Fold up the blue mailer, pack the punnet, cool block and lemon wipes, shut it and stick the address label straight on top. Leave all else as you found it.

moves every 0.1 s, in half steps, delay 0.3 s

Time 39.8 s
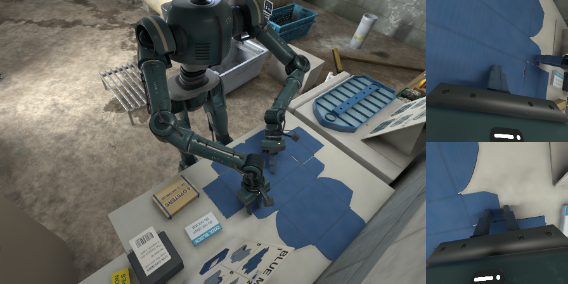C550 R547700340516597482421502439030e470637379 L569698380505574433429456445000e600644483

R513502512
R513502510
R509502505
R507502505
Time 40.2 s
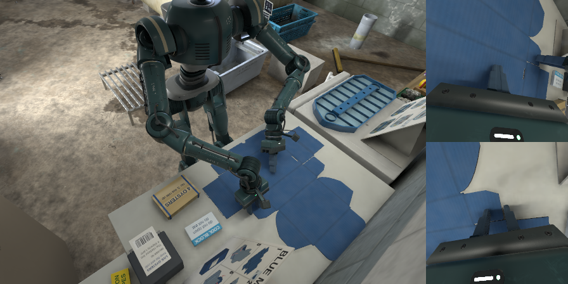C550 R548700341522596486421510439030e467638379 L569698380505575434429456445000e600644483

R507498505
R507494505
R509486505502500496500
R509480505505500495500
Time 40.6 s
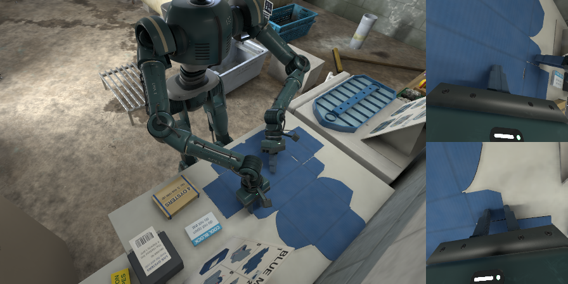C550 R548700342522597486421509440031e468638379 L569698380505575434429456445000e600644483

R511472507507498493500
R513466510507498491500
R516464514507500489500
R517466512507500491500
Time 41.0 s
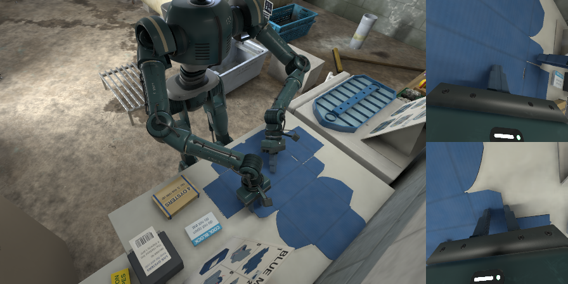C550 R549698342523596487421511440031e468638379 L569698380505575434429456445000e600643483

R503476504509500489500
R489494491510500487500
R478522481509500489500
R480542481507500493500
